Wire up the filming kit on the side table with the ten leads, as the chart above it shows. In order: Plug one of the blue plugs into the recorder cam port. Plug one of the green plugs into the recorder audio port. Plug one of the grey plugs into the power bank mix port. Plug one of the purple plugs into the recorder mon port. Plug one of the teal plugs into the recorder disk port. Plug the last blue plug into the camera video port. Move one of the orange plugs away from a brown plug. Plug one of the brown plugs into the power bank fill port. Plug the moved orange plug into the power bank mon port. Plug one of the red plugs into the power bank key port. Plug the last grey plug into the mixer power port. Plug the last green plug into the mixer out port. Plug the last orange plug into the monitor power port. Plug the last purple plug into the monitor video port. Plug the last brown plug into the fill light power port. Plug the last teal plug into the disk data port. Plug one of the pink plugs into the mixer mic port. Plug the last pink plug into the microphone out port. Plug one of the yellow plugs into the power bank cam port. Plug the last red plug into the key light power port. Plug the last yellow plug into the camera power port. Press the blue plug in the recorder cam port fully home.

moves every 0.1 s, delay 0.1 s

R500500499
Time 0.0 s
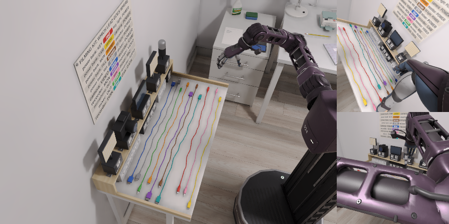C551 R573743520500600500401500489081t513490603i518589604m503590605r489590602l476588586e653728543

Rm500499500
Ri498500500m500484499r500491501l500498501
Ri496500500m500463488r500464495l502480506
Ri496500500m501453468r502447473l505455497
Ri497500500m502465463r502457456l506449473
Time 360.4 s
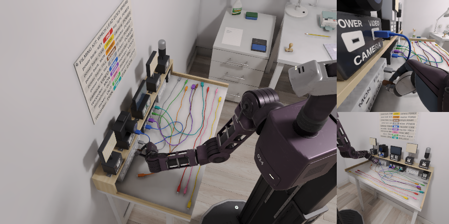C551 R469805439440576525538500593001t513530604i513549605m506538553r491536547l482533546e550752408

R496500501
R497500500
R498499500
hold
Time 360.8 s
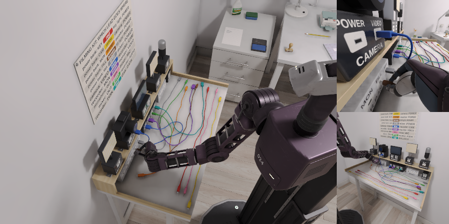C551 R468805439440576525538500593001t512530604i513549605m506538553r491536547l482533546e549751408

hold
hold
hold
R498499499498500500500t501505499i501496499m499499509r500498508l500500504
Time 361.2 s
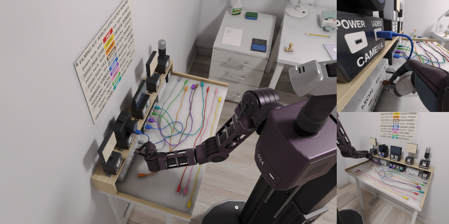C551 R467805439440576525538500593001t512530604i513549605m506538553r491536547l482533546e549751408

R497499500497501501500t501511497i501490497m499499507r500498506l500501502
R497499500496502502500t502518493i503483493m500500503r500499502l500501500
R496500500t503523490i504477490m500500497r500500498
R496500500497501501500t504525489i505475488l501500498
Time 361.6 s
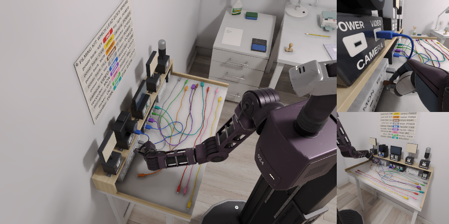C551 R467805439439576522540505592000t511532604i514550606m505537558r491534552l482533547e548751408

R495499501497501501500t505525488i505473487m500500497r500500498l501500498
R494499500r500500498
R494499500498500501500m500500498r500500498l500500498
Rm500500498r500501498
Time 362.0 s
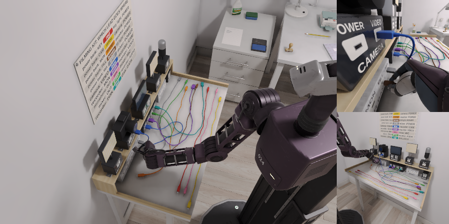C551 R466805440439577521541508591000t509533604i513551606m505537555r492534550l482533545e547751408

hold
hold
R495499499499502501500m500501499r500501499l500501499
R494499499498505501500
R493499499498506501500
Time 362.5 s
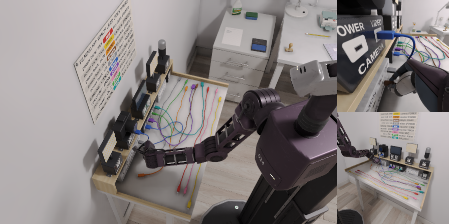C551 R466805440439577521543510590000t509533603i513551606m505538553r492535548l482534544e546750408

R492499499498505501500
R492500499498504501500
R493499500499504501500
hold
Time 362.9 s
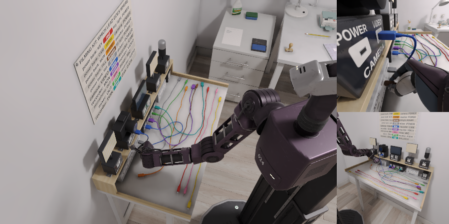C551 R465805440440577523549512586000t508533603i513551606m505538553r492536548l482534543e543749406

hold
hold
R497500499t507521491i505475488
R499500499t506509496i502486494m500500502r500499502l500500502
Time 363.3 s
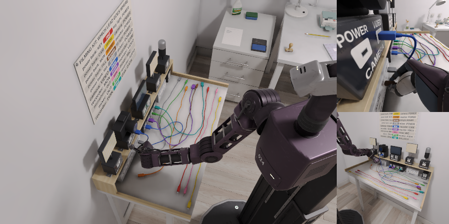C551 R465805440441577524551512585000t508533603i513551606m505538553r492536548l482534543e542749406

R500500499500500500500t505495501i500499499m500499505r500499505l500499503
R502499498t505491501i500504499m500499505r500498507l501499505
R503496497t505491501r500499505
R506493496i500504500m500500502r500500503l500499503
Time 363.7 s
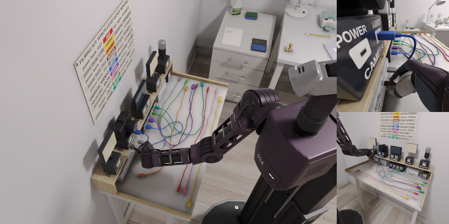C551 R465804439441577524551513585007t513526604i513554605m505537558r492534554l482533548e544749406

R510487493t500498500m500500502
R512483489500498499500i499500500r500500501l500500501e518507490
R512483486499491497500m500500502e522507489
R509485485498483494500i500499500e524507496
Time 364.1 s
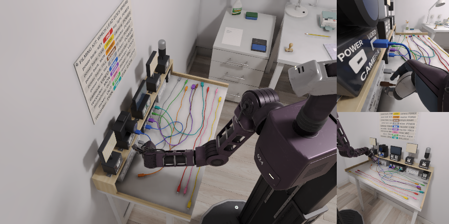C551 R469799436441578522548512587010t513523604i512556605m506537560r492534555l482533550e548751404

R507489487497475491500m500500502
R504493489497470489500
R503495492498469488500
R502496492500469488500
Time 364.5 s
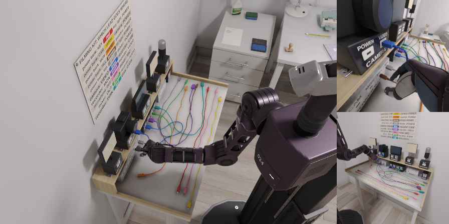C551 R471795430450587496512511599010t513523604i513555605m506537562r492534556l482533550e559754408

R502497491501469488500e508499529
R502497491502468488500
R502497492503468489500
R502498492505468489500
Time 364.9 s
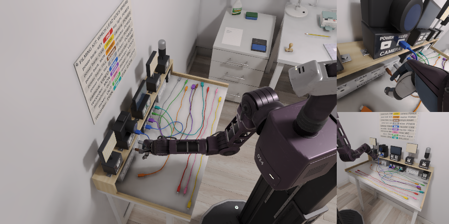C551 R473794426471594481469510595010t513523604i513555605m506537562r492534556l482533550e561753419

R502498492506469490500
R501498491507469490500
R501498491508469491500
R502498491509468492500e493488530
